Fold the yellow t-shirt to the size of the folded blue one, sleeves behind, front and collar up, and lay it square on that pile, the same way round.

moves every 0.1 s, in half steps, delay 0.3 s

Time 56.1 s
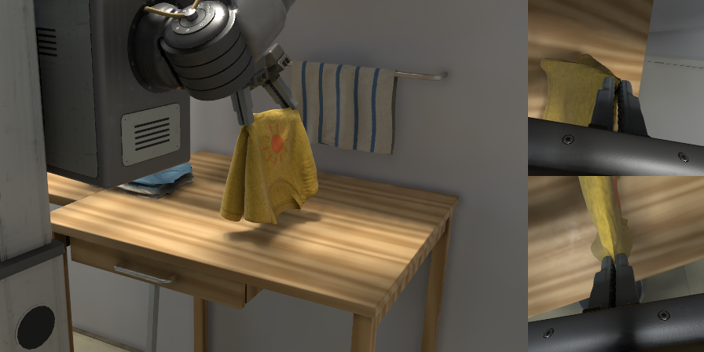C518 R493570555521597513582490443003e526470529 L516570589562578501569446452006e421507621

hold
hold
hold
hold
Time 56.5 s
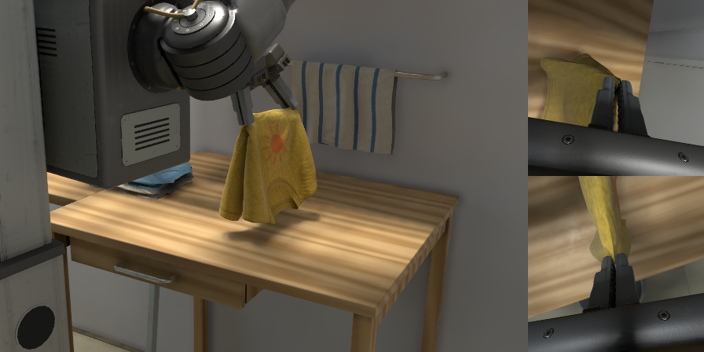C518 R493570555521597513582490443003e526470529 L516570589562578501569446452006e421507621

hold
hold
hold
hold
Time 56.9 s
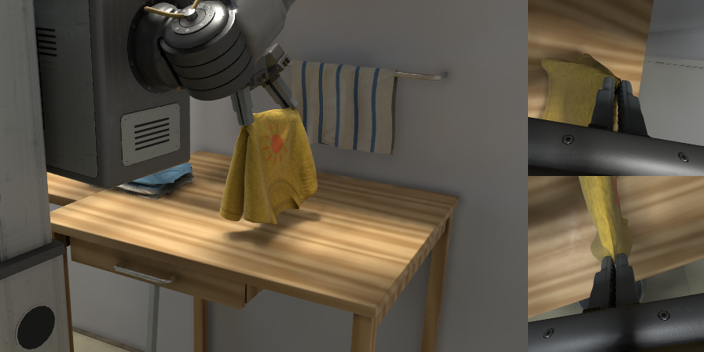C518 R493570555521597513582490443003e526470529 L516570589562578501569446452006e422507621

hold
B500500501
B500500510
B500500526
B500500544
R495500503498498499500 L493498505 B500500556
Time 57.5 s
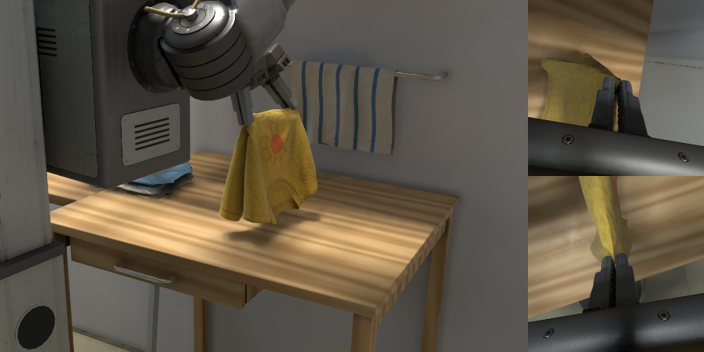C518 R492570555521597513582490443003e526470529 L516570589562578501569446452006e421507621

B500500564
B500500567
R498498499 B500500566
B500500558
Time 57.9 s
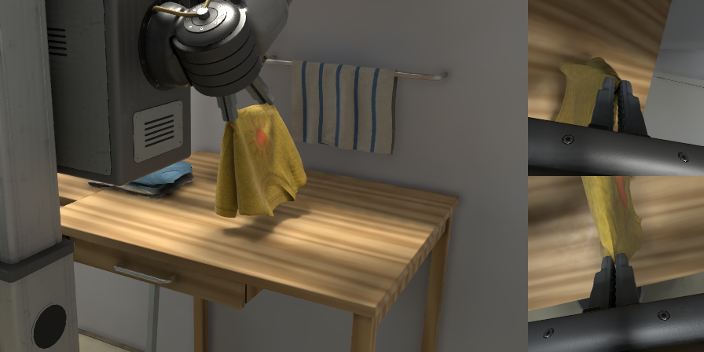C518 R483570565519597516589489456003e521470541 L501570602562578509575446462006e406507620

B500500547
B500500533
R504500498 L504500498 B500500515
hold
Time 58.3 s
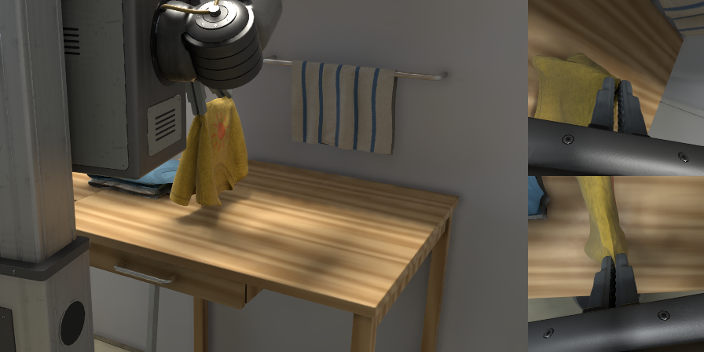C518 R467570575516597519596489473003e509470560 L479570616559578521580445477006e381507616

hold
L503500500
hold
R497500500500500500500 L497500500
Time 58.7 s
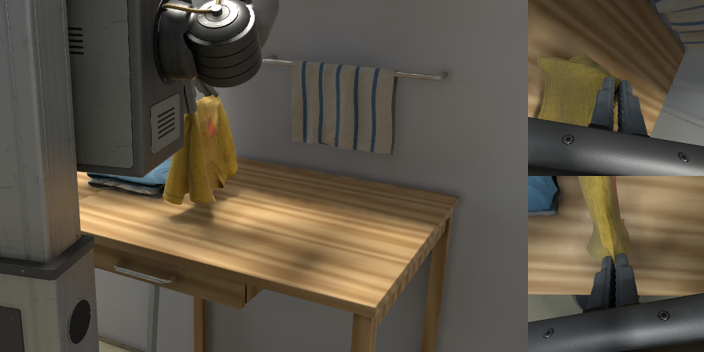C518 R464570577516597520597489477003e504470566 L474570618558578523581445480006e374507614

hold
hold
hold
hold
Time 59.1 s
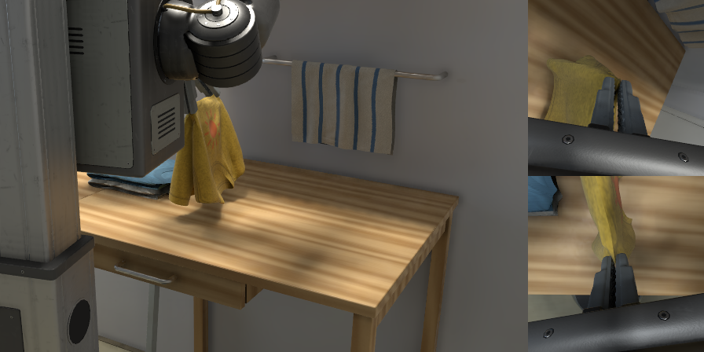C518 R464570577516597520597489477003e504470566 L474570618558578523581445480006e374507614

hold
hold
hold
hold
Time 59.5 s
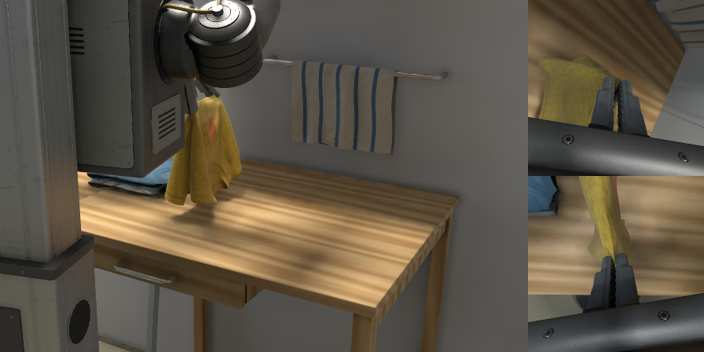C518 R464570577515597520597489477003e505470566 L474570618558578523581446480006e374507614

hold
hold
hold
hold
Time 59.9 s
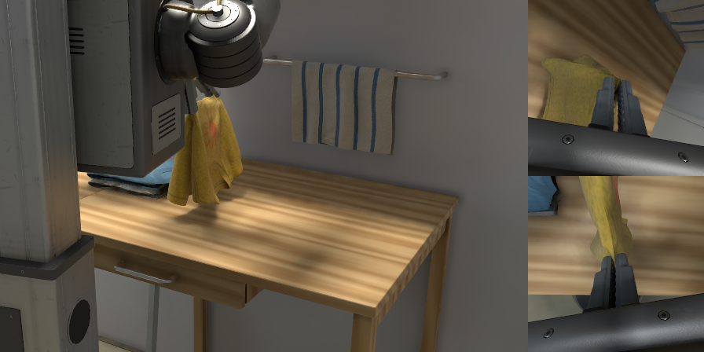C518 R464570577515597520597489477003e505470566 L474570618558578523581446480006e374507614

hold
hold
hold
hold
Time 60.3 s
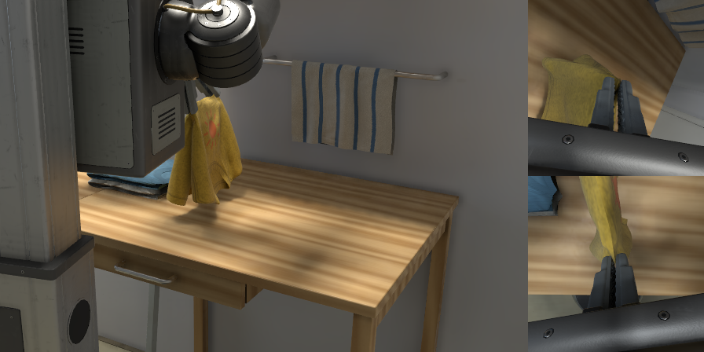C518 R464570577515597520597489477003e505470566 L474570618558578523581446480006e374507614

hold
hold
hold
R500500516502502501500 L503500515501500498500
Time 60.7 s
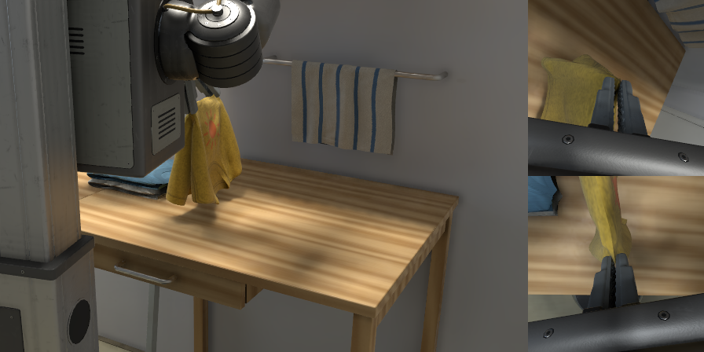C518 R464570577515597520597489477003e505470566 L474570618558578523581446480006e374507614

R500500531503502503500 L507500529503500497500
R500502541505504504500 L508502538504500498500
R500502544505504507500 L507502539504502498500
R499502543505504507500 L507502539505502497500
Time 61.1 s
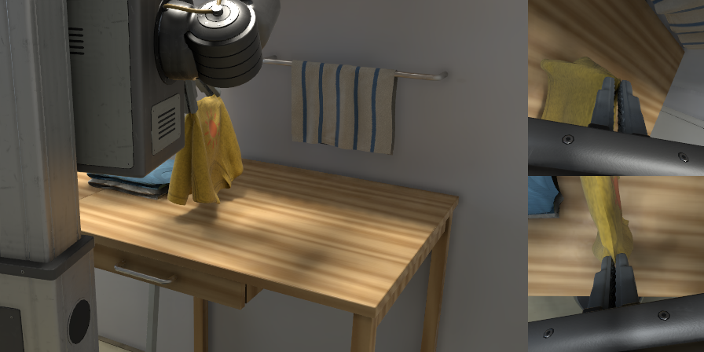C518 R464570578515597520597490476003e505470566 L474570619558578523581445480006e374507614

R497502542506504505500 L504502539504500495500
R494502542506504505500 L502502538504500495500
R492502542506506505500 L498504540505500497500
R491504539506506505500 L497506539507502495500
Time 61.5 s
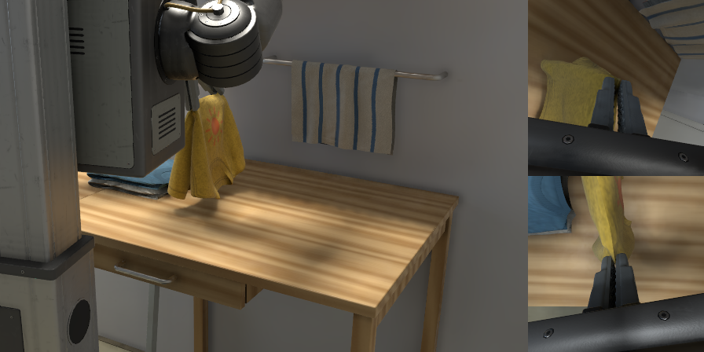C518 R464571588512597523596495473003e508474567 L476570628560576525580444477006e373509614

R488506537508506506500 L495506535507502495500
R485506534506504508500 L489506532505500497500
R482506532505504507500 L487506528505500497500
R477506528506506508500e488508508 L484508526504502495500
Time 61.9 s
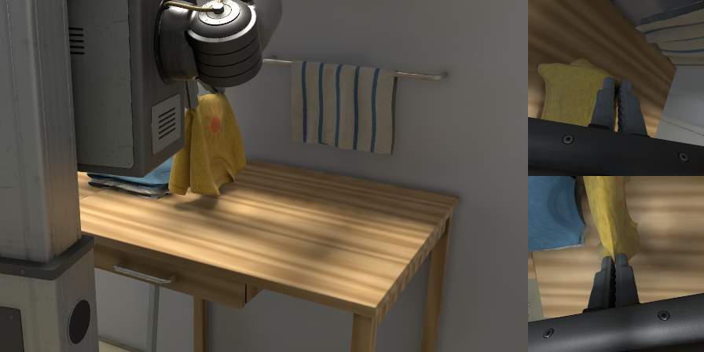C518 R462572597509596526595499469003e509477569 L476572636563573527578443474006e371512615

R473508524508506506500 L480508522504502495500
R471508520503502505500 L474508520503502500500
R469510516502500504500 L472510516
R466512513502500504500 L469512513501502506500
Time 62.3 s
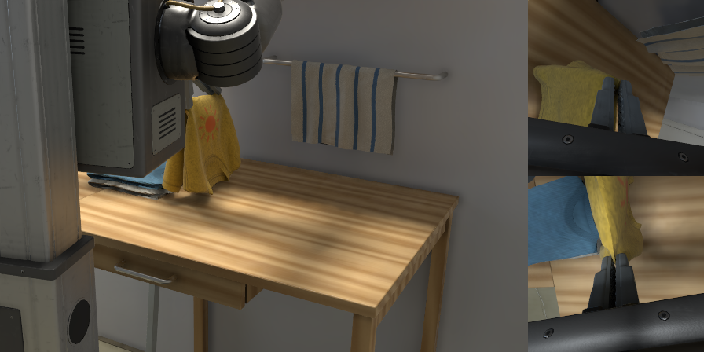C518 R458573604505595530594506465003e508479571 L473573642565570529576442472006e367515616

R464514512501500506500 L466516511499502507500
R464516512 L464516512498502506500e477492499
R466518511500500503500 L463518511498502506500e477494499
R466518511502500504500 L464516512
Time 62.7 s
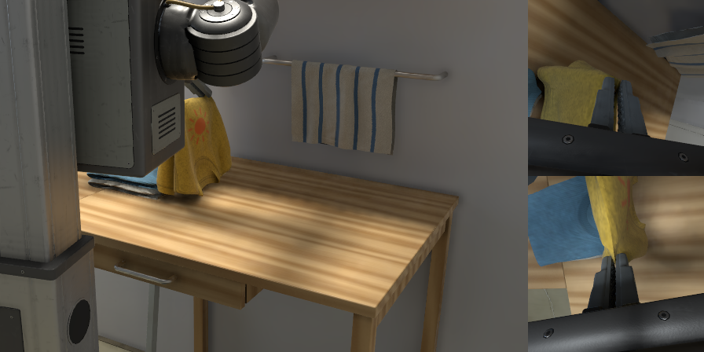C518 R451576607503595531593509465003e503482574 L467576646564572529577444470006e362517616

R466516511501500506500 L466516511501502506500
R468516510501500506500 L467518512498502509500
R468518510501500506500 L469518513497502510500
R471520510501500506500 L470518512498502509500
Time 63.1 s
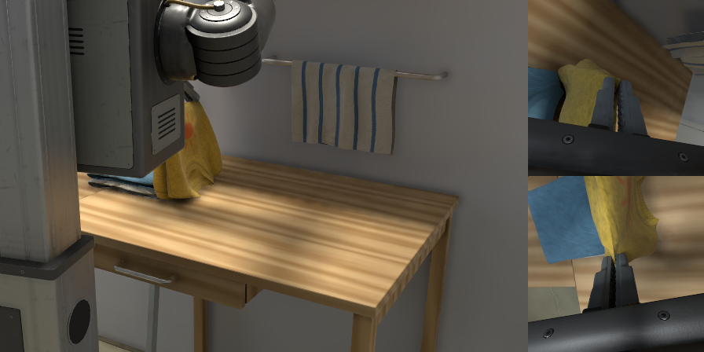C518 R444579610500595532593512465003e498486576 L459579648561574528579446470006e357516616

R471518510501500506500 L471518510500502510500
R474518510501498506500 L472520509500502510500
R474518510501498506500 L474518510498502509500
R475518508501500506500 L477518509498502509500
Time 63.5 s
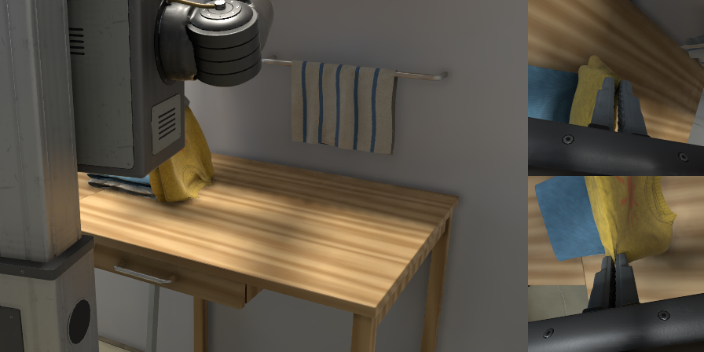C518 R438583612497595531592515464003e494490579 L452583651557578526582451469006e355516616

R475518508501500506500e485514506 L477518509499502507500
R477518509501500506500 L478518508499502507500
R479516506 L478516508499502507500
R489510504 L486510504
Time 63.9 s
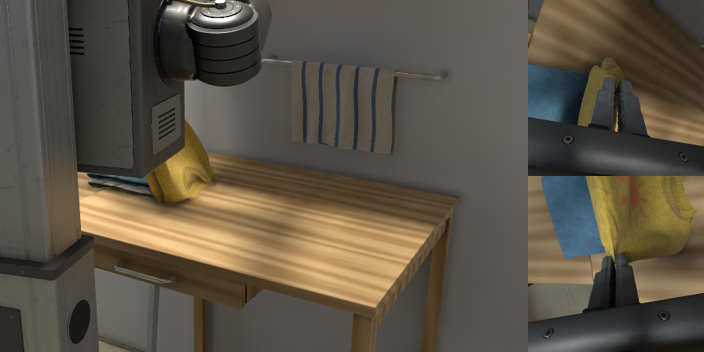C518 R432587614493595531592519465003e491495581 L447587653552582524584456468006e354516616

hold
R500498500
hold
hold
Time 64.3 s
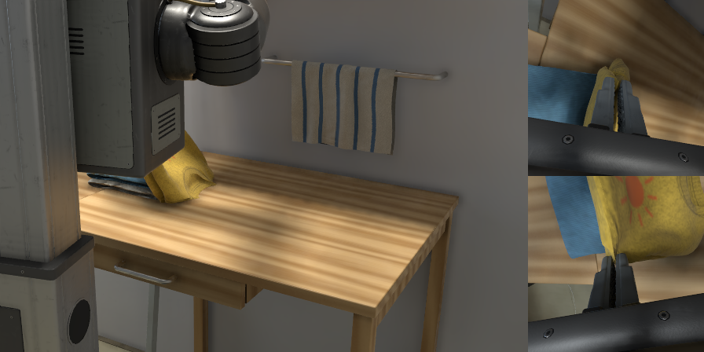C518 R429590616491594532591520465003e488497582 L443590654549584523585459467006e353517616

hold
R493504502500500503500 L494504501500500503500
R487510503499500504500 L487508503499500507500
R482514503499500504500 L483512505499502507500
R479514504501498506500 L481514505498502509500
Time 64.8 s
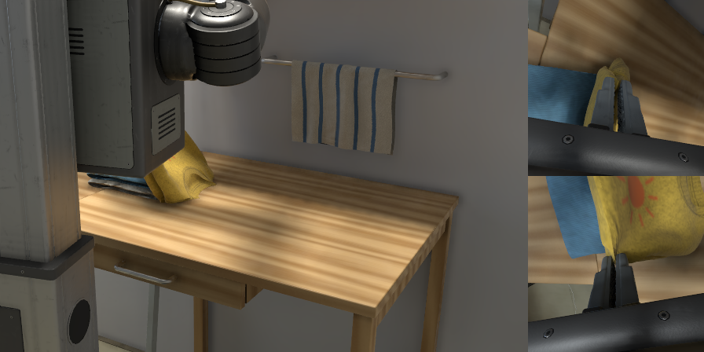C518 R429590616491594532591520465003e488497582 L443590654549584523585459467006e353517616

R478516505501498506500 L478516505498502509500
R478518505499500507500 L478516505500502510500
R475518505499500507500 L477520507500502510500
R474520507499500507500 L475520508498502512500
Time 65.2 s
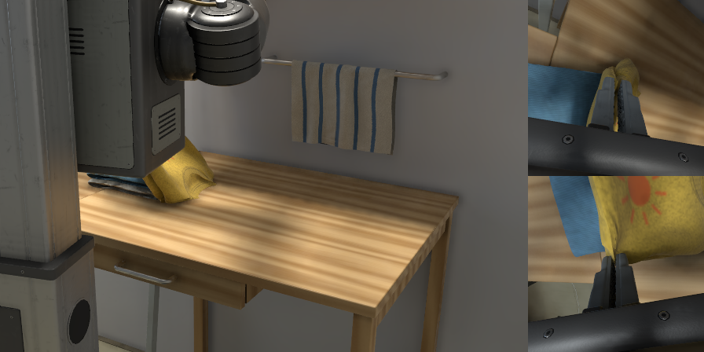C518 R425593616488594531591523466003e487500583 L440593655545587522587463467006e354517616

R475520508499500507500 L474522507498502512500
R474522507499498507500 L474522507498502512500
R472522509501498508500 L472524509498500512500
R472524509501498508500 L472524509498500512500
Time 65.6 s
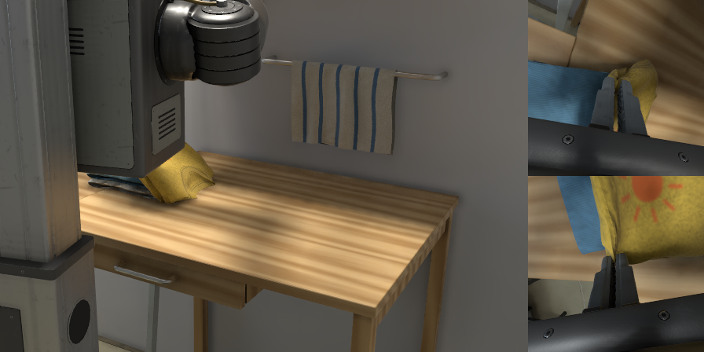C518 R420597618483594531590527466003e485505584 L435597656539590521589470466006e355517616

R472524509499500507500 L472526509497502510500
R472526509499500507500 L471526510497502510500
R471526510499498507500 L473526511498500509500
R474526510499498507500 L474526510498500509500
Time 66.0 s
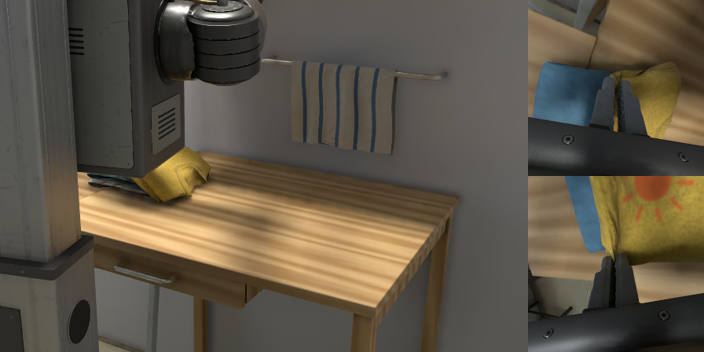C518 R414602620478593530589532466003e483511585 L429602658531593519591477465006e356518616

R476524511499498507500 L475524508498502509500
R477522509498498506500 L475522508498502509500
R477520509498498506500e484518500 L477520509497500507500
R477518507498498506500 L478518508497500507500
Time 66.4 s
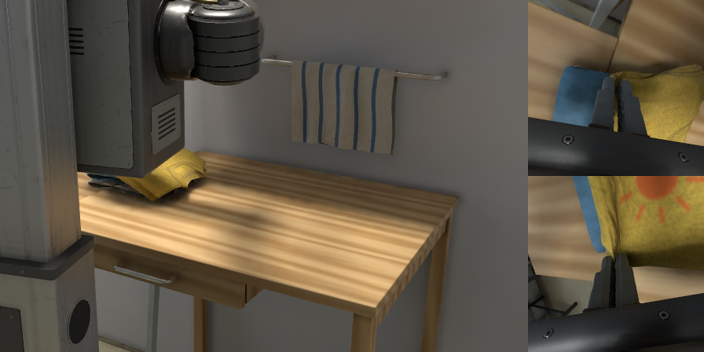C518 R409607622474592529587535467003e480517586 L423607660525595517592482465006e358520617

R479516506499500504500 L478514508498500506500
R482514506499500504500 L481514508498500506500
R482512506499498504500 L482514506498502506500
R483512505499498504500 L485512506498502506500
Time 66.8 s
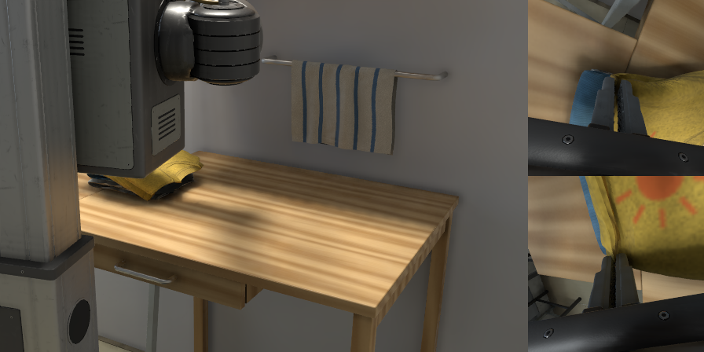C518 R404612624469591527586538467003e477521586 L419612662520597515593486465006e359521617

hold
R496502502 L496502502
hold
hold
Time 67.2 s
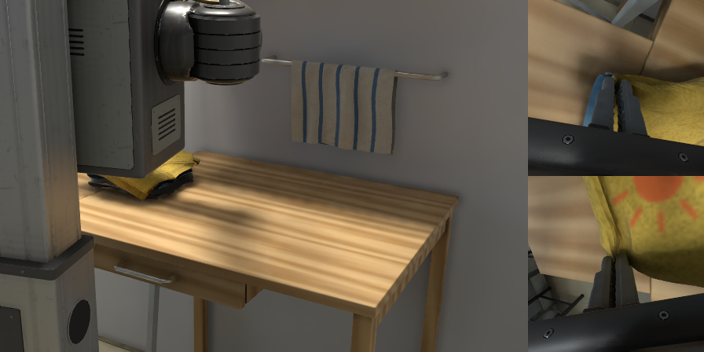C518 R400614625467591526586540468003e475525586 L415614664516598513593489464006e361523617

hold
R500502500
hold
R503498500 L503498500501500498500
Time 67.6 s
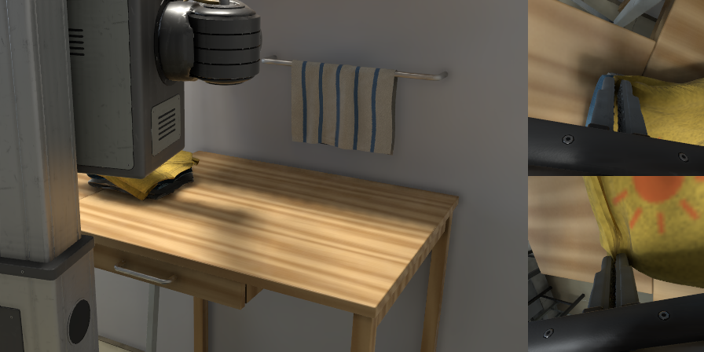C518 R400615625467591526585541468003e474525586 L414615664516598512593490464006e361523617

R507492498501502498500 L508492496503498497500
R511488496501502496500 L512486494502498494500e490486500
R515484494 L515482494502500494500
R516480493501500496500 L517480495501500493500
R518480491501500496500 L518480494502500491500
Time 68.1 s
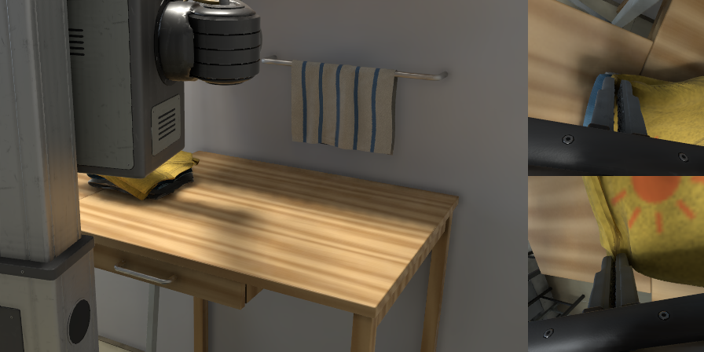C518 R401614625468591527585540467003e475524586 L415614663517598514593488465006e360522617

R518480494502502494500 L519480492502498491500
R518478494502502494500 L519478492502498491500
R520476491502502494500 L520476491502500491500
R523474491502502494500 L523474491503500490500
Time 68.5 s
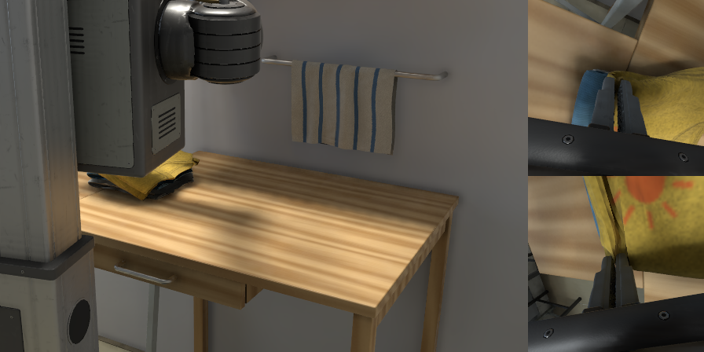C518 R404610623471592527587538467003e477520586 L419610662523596515592484465006e358520617

R526474490501500493500 L525474492503498490500
R526472490501500493500 L526472490502498488500
R528470491501502493500 L527470489503498487500
R529468490501502493500 L529468490503498487500
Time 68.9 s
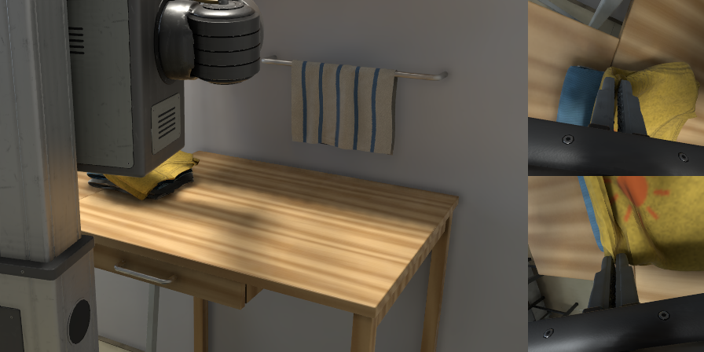C518 R409605622475592529588534466003e479515585 L423605660529594517591478465006e355518616

R529466490499500492500 L530466491503498487500
R532466490499500492500 L532464490503498487500
R534464489501502493500e513456490 L534462489504498485500
R534462489501502493500e512456489 L534462489503498484500
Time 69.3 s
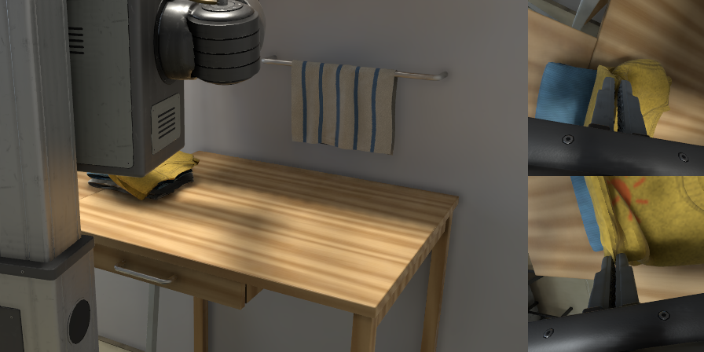C518 R414598620480593530589530466003e482509585 L429598658537591519590471466006e352517616

R534462487500500490500 L534462487503496484500
R533464485500500490500 L533464485503496487500
R534466484500502490500 L534466484503498487500
R534468481499502492500 L534468481501498486500
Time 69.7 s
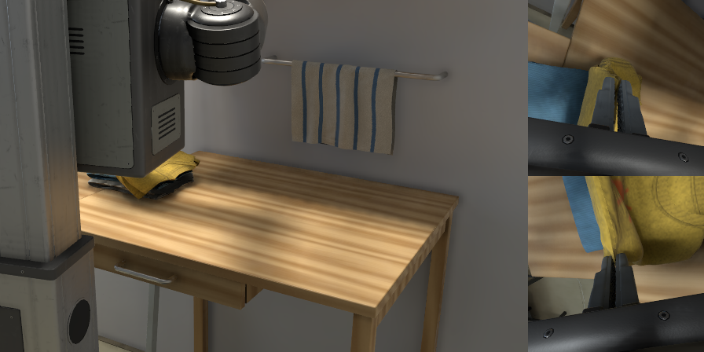C518 R422591618486594530590525465003e485500583 L436590656546586522587462467006e350516616

R535468479501500493500 L535468479503496487500
R533468478499500494500 L533468478502498488500
R535468477499500494500 L535468477500498490500
R536468475498500493500 L533468478500498490500e508486499
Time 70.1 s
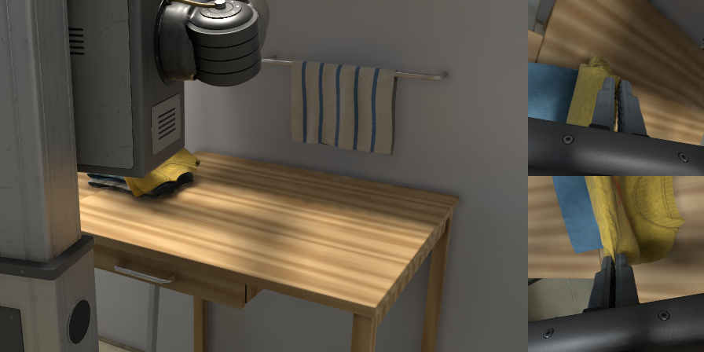C518 R429583614492595531592519465003e488493580 L443583653554581525583454468006e349515616

R537470476499500492500 L535470477502498491500
R536472475 L533470478500498490500
R535474477499500494500 L532474477500498490500
R532480477499500494500 L533480478500498490495
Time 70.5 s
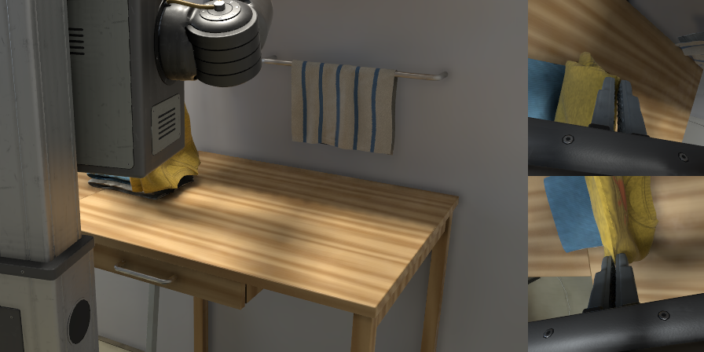C518 R436577609496595531592515465003e493487577 L450577648559576526580449469006e350514616

R529486480499500494500 L533486475501498493500
R528490481499502494500 L532492477501498493500
R524494481498504496500 L530494476499504494500
R519498477497508497500 L527498473496510499500
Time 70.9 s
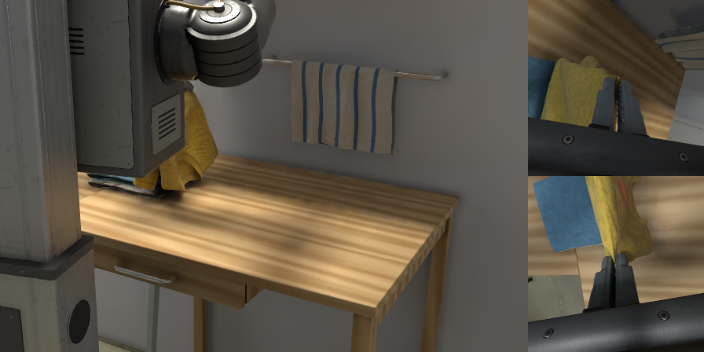C518 R443572604500595531593512465003e497481574 L457572643563572528577444471005e352513616

R513500474497510500500 L522498469494514501500
R510500469499510502500e501488493 L519500464496514502500
R505500465499510502500 L516500461496514502500
R501500464497510500500 L513500459495514503500
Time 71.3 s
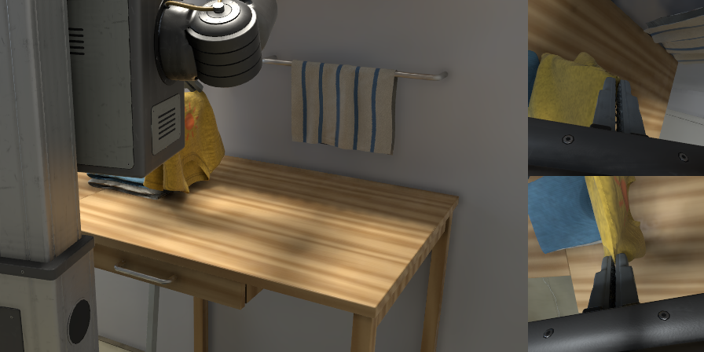C518 R448571600503596529592509461003e500479573 L464571638566571524575441468004e356513616

R496500463497510500500 L510500456495514503500
R496500463499508502500 L507500457496514502500
R495500462499508502500 L507500457494512501500
R493500464497508500500 L506500458494512501500
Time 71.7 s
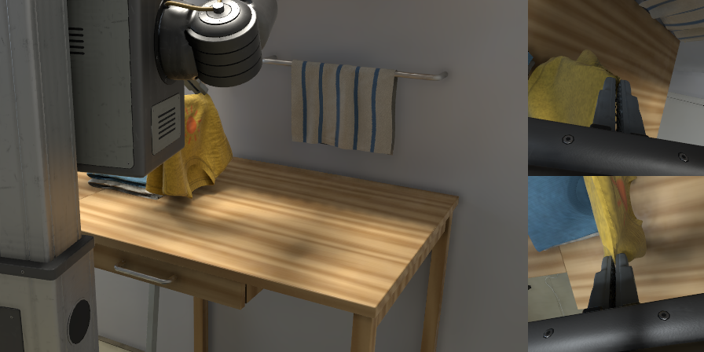C518 R449571593504596528588510454003e500477572 L467571629566573515572442463004e359513616

R492502465496508502500 L506502458496512502500
R492502468497506503500 L505502463496510502500e510488498
R495502475499506502500 L506500471497508500500e507488498
L503500484e503498500
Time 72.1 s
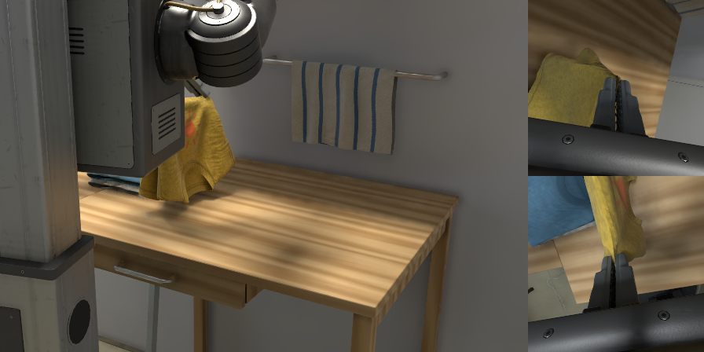C518 R447571585505596527585510449003e498476571 L468571620567574506569441458004e360513616

Le500502500
L499500502500500500500
hold
hold
